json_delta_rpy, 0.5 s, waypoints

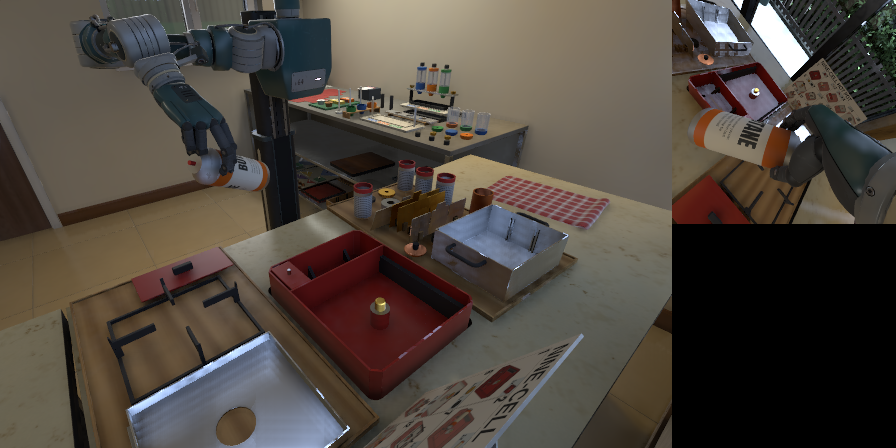R 425 -477 1056, 0 -2 -100, 96 27 -1, 58, tips 11 9 124, 24 82 126, 7 83 125, -10 43 56, -22 42 51. Base. Camera 1025 -724 1277, -64 58 -50, 68 73 -2

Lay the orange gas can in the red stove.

{"arm": {"position": {"x": -0.1, "y": 1.4, "z": 1.7}, "rotation": {"roll": 1.4, "pitch": 0.5, "yaw": -0.9}, "grip": 0.45, "thumb": {"thumb_x": 11.7, "thumb_y": 59.0, "thumb_z": -23.9}, "index": {"index_x": -3.0, "index_y": -30.7, "index_z": -7.2}, "middle": {"middle_x": -1.3, "middle_y": -30.1, "middle_z": -9.0}, "ring": {"ring_x": -0.2, "ring_y": 0.2, "ring_z": -0.2}, "little": {"little_x": 0.4, "little_y": 0.0, "little_z": -0.1}}}
